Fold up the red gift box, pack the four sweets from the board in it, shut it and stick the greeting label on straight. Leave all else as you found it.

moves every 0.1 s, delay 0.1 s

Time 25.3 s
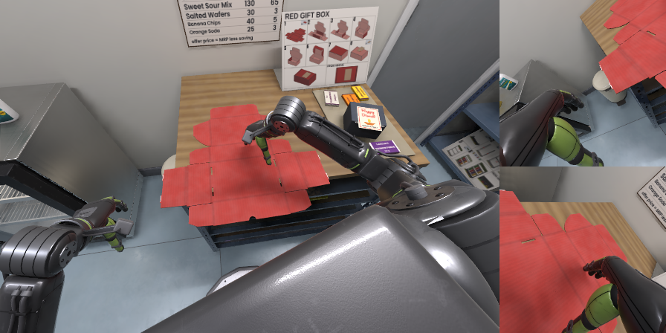C556 R508624351506599490443511581096t515488623i521606624m504606626r487607622l472604602e585597305 L418623288494600498526500403089t515506624i521404625m504400625r488399622l472399604e409614202 E474556

R505495518498504499500 L521495515505517506500t500495500i500506500m500505500r500505500l500503501
R505495518498504499500 L521496515505516506500t500494500i500505500m500505500r500505500
R504495518499505499500 L521496514505516506500t500494500i500505500m500505500r500505500l501500500
R504495518499505499500 L522496513505517506500t500494500i500506500m500505500r500505500l501509503
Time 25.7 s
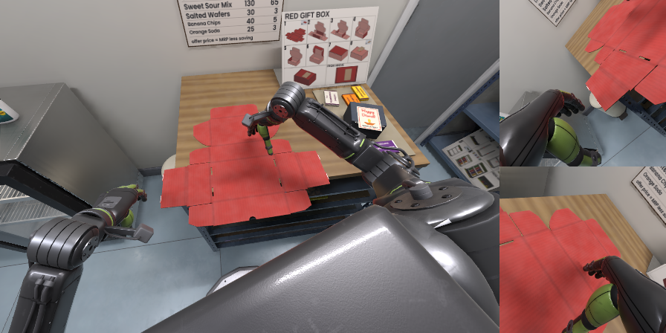C556 R510623359507599487449515585096t515488623i521606624m504606626r487607622l472604602e582595308 L427622296485599508500508400074t515498624i521411625m504407625r488406622l472403606e409614207 E474556

R505496518498505499500 L523497512505517505500t500494500i500505500m500505500r500505500l500515504
R505497519498505500500 L524498510505516505500t500495500i500505500m500505500r500505500
R504496519498505499500 L525498508505517506500t500495500i500505500m500505500r500505500l500507501
R504496518498504499500 L527499507505517506500t500495500i500505500m500505500r500505500l500504500
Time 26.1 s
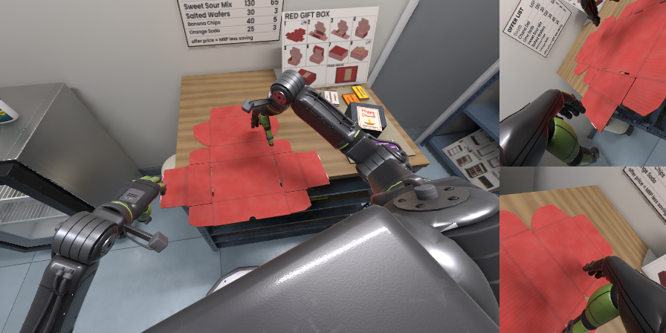C556 R512622368506598483456518588096t515488623i521606624m504606626r487607622l472604602e579593312 L437621302480596519474514404061t515492624i521417625m504414625r488412622l472417610e408613211 E474556

R505497518499504499500 L527499506505517506500t500495500i500505500m500505500r500505500l500504500
R505497519499505499500 L527499505505517506500t500496500i500505500m500505500r500505500l500504500
R504497519498505499500 L528499505505516506500t500496500i500505500m500505500r500505500l500504500
R504498518498505499500 L528500505505516505500t500496500i500505500m500505500r500505500l500504500
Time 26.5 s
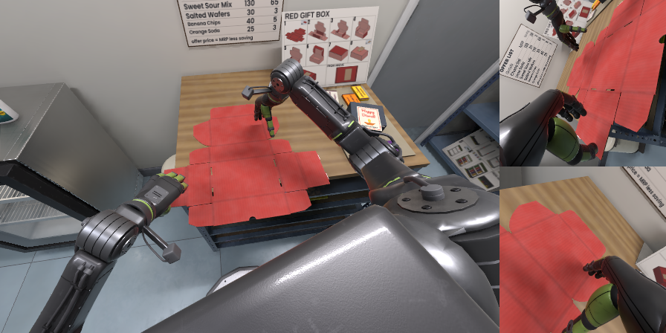C556 R514621377507598479463522590096t515488623i521606624m504606626r487607622l472604602e575591316 L449620305477592532448516416049t515486624i521424625m504420625r488419622l472422610e408613215 E474556

R505498518499505499500 L527501504505517505500t500496500i500505500m500505500r500505500l500504500
R505498518499505499500 L527502502505517506500t500496500i500505500m500505500r500505500l500504500
R504498518498504499500 L527502500505517506500t500496500i500505500m500505500r500505500l500504500
R504498519498504499500 L526503498504517506500t500496500i500505500m500505500r500505500l500505500
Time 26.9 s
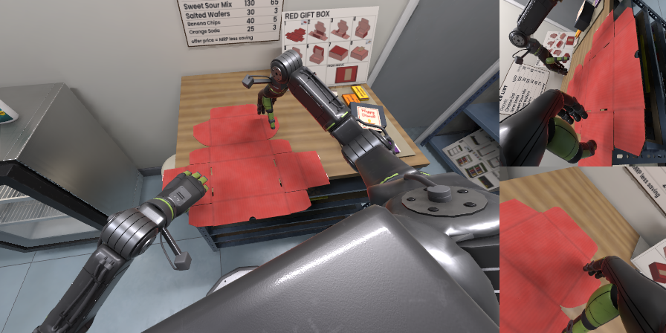C556 R516620385506597475470525592096t515488623i521606624m504606626r487607622l472604602e570589319 L462621308478587544427516433038t515481624i521430625m504426625r488425622l472427610e409613219 E474556

R504499519499505499500 L526505497504516506500t500496500i500505500m500505500r500505500l500505500
R504499518499505499500 L527505496505517506500t500496500i500505500m500505500r500505500l500506500
R505499518498505499500 L527505495505517505500t500496500i500505500m500505500r500505500l501506500
R504499518498505499500 L526506495505516505500t500496500i500505500m500505500r500505500l501506500
